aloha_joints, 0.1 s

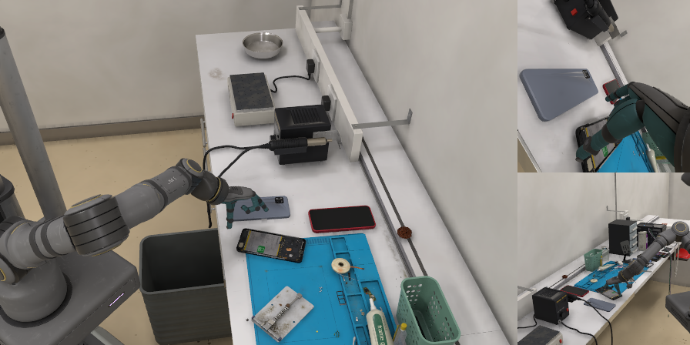R joints -10 53 72 114 -117 51 80, 285 452 49, 26 5 -97, 48 86 17, 61, tips 12 -11 103, 13 89 104, 6 36 62. Torso joints 439. Camera 830 -242 1005, -44 59 -68, 80 60 0
[-0.174, 0.932, 1.248, 1.992, -2.050, 0.890, 1.404, 0.76, 0.012, -0.011, 0.103, 0.013, 0.089, 0.104, 0.006, 0.036, 0.062, 0.439]

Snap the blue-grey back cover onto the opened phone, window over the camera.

[-0.164, 0.947, 1.241, 1.984, -2.103, 0.788, 1.264, 0.76, 0.013, -0.012, 0.103, 0.013, 0.089, 0.104, 0.006, 0.037, 0.062, 0.439]
